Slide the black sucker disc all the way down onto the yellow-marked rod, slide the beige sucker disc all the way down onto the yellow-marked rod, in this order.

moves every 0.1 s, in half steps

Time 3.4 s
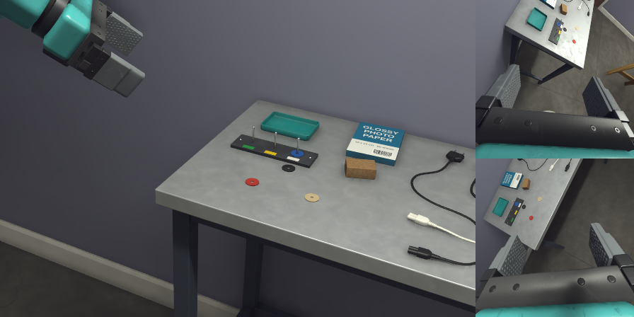C530 R470573427576562521514517402094 L439577583576551459472469409094

hold
R505504506500498500500
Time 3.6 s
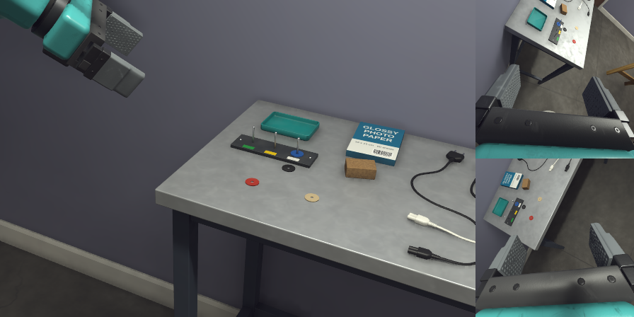C530 R470573428576562521514517402094 L439577583576551459472469409094

R512512515500494500500
R523522528498490502500
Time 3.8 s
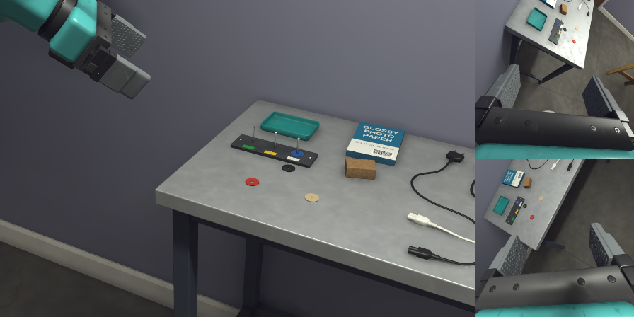C530 R471575430575562523517516403094 L439577583576551459472469409094

R532530541498486502495
R542538554498482502500
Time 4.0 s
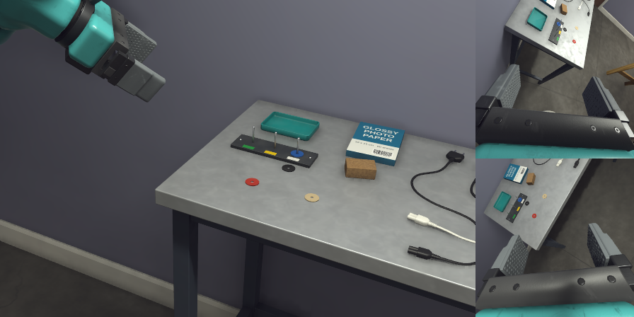C530 R475579435573563527522516404089 L439577583576551459472469409094

R549546561498480502495
R555550567498478502500
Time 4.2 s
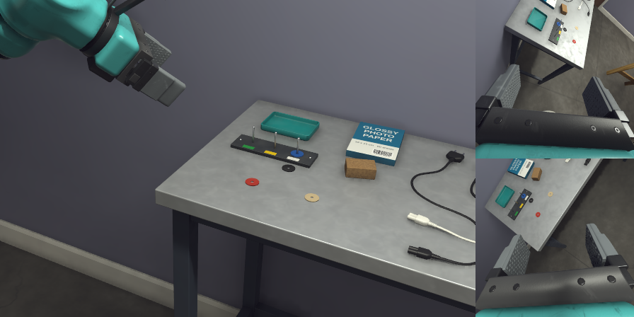C530 R481584442570564532530515406084 L439577583576551459472469409094

R553550567498478502500
R553546565498478502494
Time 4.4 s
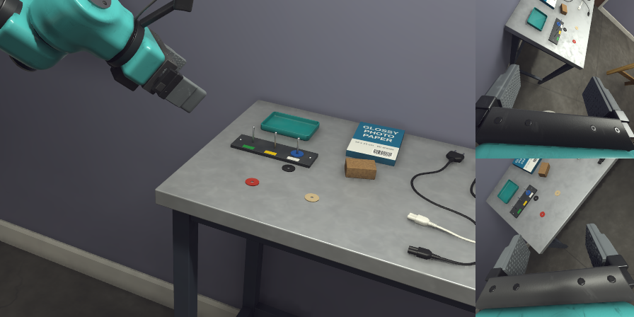C530 R486590449566565537537515408080 L439577583576551459472469409094

R555548567500478504500
R557552568500478504494
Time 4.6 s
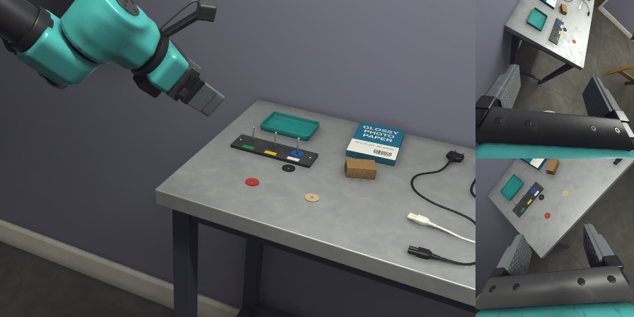C530 R493595457562566543544515412074 L439577583576551459472469409094

R557552568498478502500
R558550570498476500495
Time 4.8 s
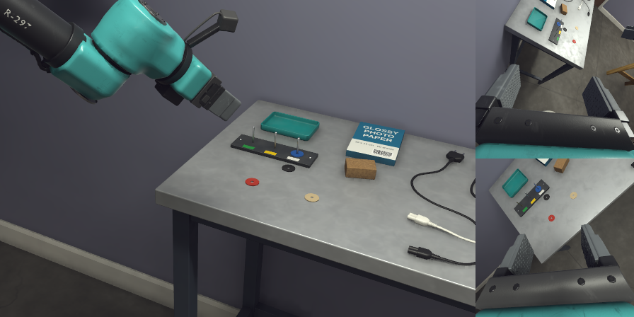C530 R499601465558567547552515416068 L439577583576551459472469409094

R558550570500476500500
R558552570500478500494
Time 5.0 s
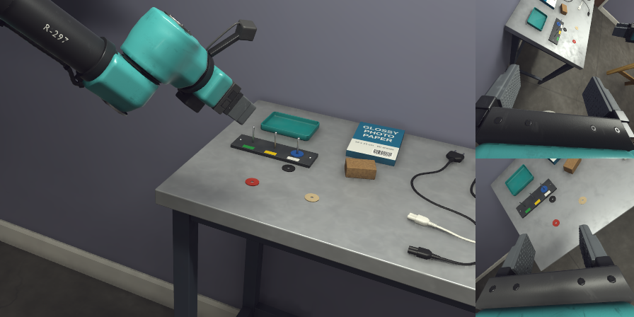C530 R505607472553567552559515421063 L439577583576551459472469409094

R557550568498480498500
R557550568496480496494
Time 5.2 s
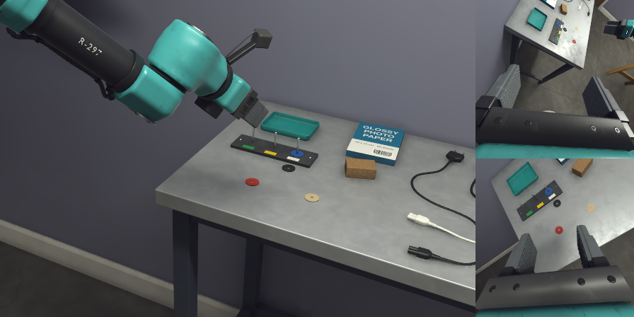C530 R511612480550567555565513425057 L439577583576551459472469409094

R557552568496480496500
R557552568496480496495
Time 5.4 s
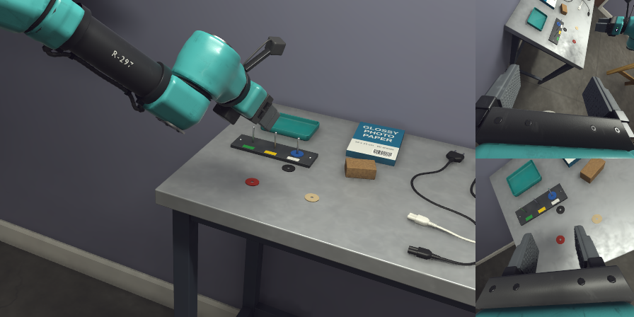C530 R517619488546568557571511430051 L439577583576551459472469409094

R557550568495480494500
R557552568495482494500
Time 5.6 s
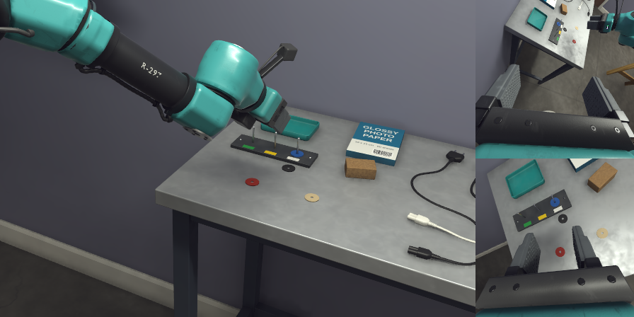C530 R523624495543568559576508435050 L439577583576551459472469409094

R555558565493484495500
R548562555491486495500
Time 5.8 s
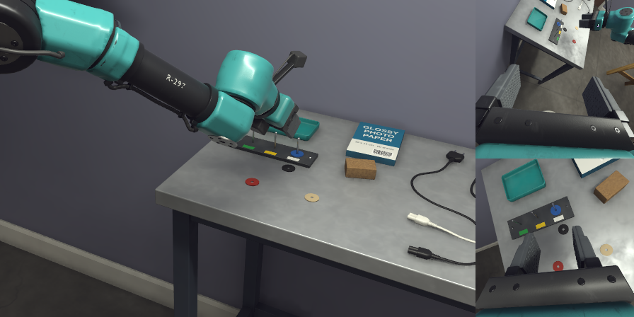C530 R529631502541569560580505440050 L439577583576551459472469409094

R539562544491488495500
R530558533492490497500
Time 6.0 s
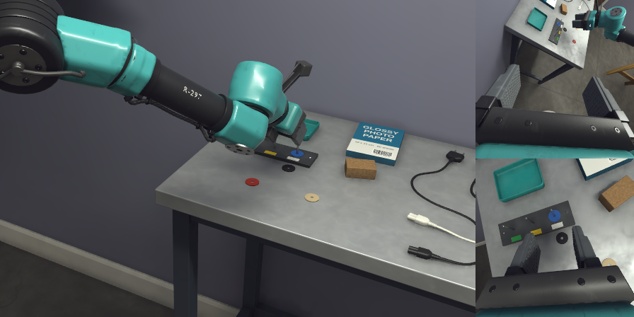C530 R533638507539571559582502443050 L439577583576551459472469409094

R520552522494492501500
R512544515496494500500
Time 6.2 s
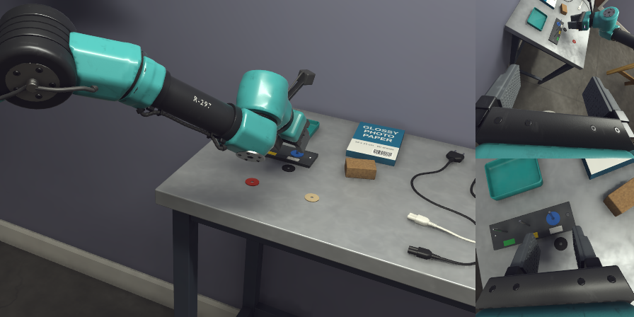C530 R535643509537572559584501446050 L439577583576551459472469409094

R507534507496496500500
R504522504
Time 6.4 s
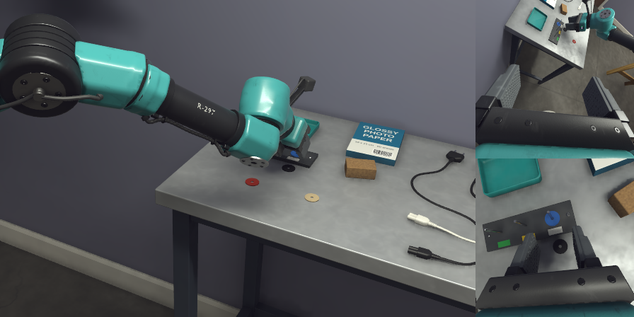C530 R535646509536573558585500447050 L439577583576551459472469409094

R502508500498500500500
hold
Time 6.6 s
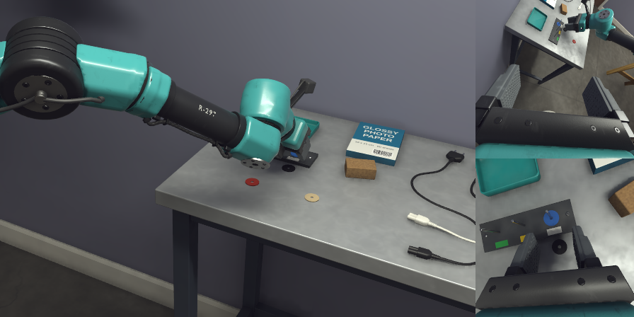C530 R535647509536573558585500447050 L439577583576551459472469409094

hold
hold
R502508500500500500496
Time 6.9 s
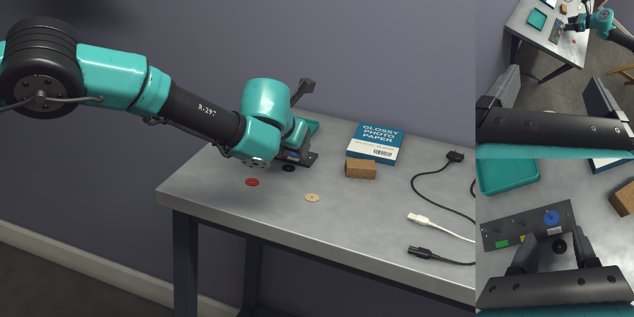C530 R535647509536573558585500447050 L439577583576551459472469409094

R502516500
R502524500500500500496
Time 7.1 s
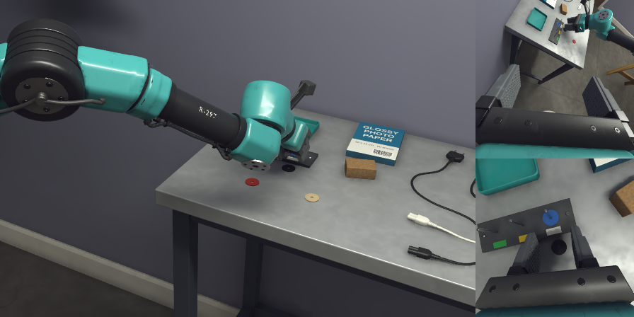C530 R535649509536573558585500447046 L439577583576551459472469409094

R502524498500500500496
R502522498
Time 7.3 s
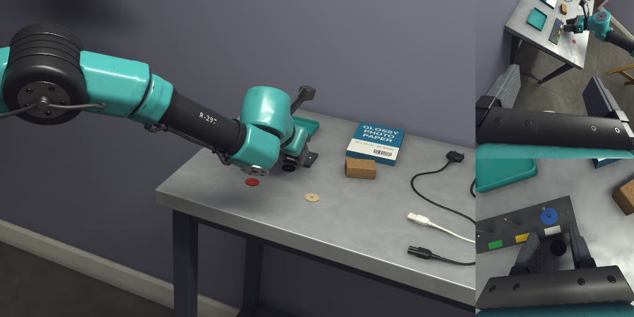C530 R536651509536573558585500447042 L439577583576551459472469409094

R502516498500500500495
R500512500
